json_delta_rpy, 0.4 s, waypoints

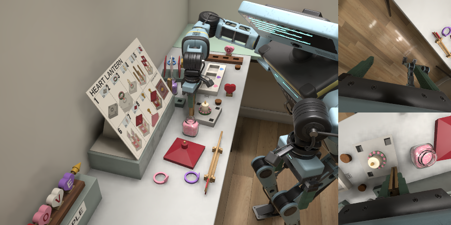R 489 -186 93, 0 0 -100, 60 80 0, 18. L 418 436 268, 0 0 -100, 0 -100 0, 110. Base. Camera 803 856 889, -16 -77 -61, -97 22 -3

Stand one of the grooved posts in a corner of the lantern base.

{"right": {"position": {"x": 0.1, "y": 0.0, "z": -3.7}, "rotation": {"roll": 0.1, "pitch": 0.2, "yaw": 0.0}, "grip": 0.00}, "left": {"position": {"x": -0.1, "y": 0.1, "z": 0.0}}}
